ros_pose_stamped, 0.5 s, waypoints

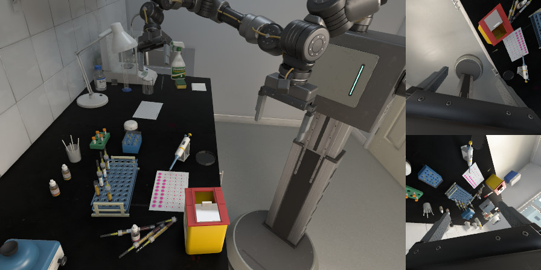R 428 -552 378, 39 55 -74, -40 83 40, 110. L 457 13 390, 0 0 -100, 0 -100 0, 110. Camera 998 235 705, -63 -55 -55, -70 71 9
right_pose: {position: {x: 0.4284, y: -0.5523, z: 0.3779}, orientation: {x: -0.149, y: 0.922, z: 0.255, w: 0.251}}
right_gripper: {position: 0.1100}
left_pose: {position: {x: 0.4565, y: 0.0127, z: 0.3897}, orientation: {x: -1.000, y: 0.000, z: 0.000, w: 0.000}}
left_gripper: {position: 0.1100}

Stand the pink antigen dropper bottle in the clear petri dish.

right_pose: {position: {x: 0.5073, y: -0.4596, z: 0.2562}, orientation: {x: -0.386, y: 0.806, z: 0.274, w: 0.354}}
left_pose: {position: {x: 0.4573, y: 0.0131, z: 0.3891}, orientation: {x: -1.000, y: -0.001, z: 0.000, w: 0.001}}
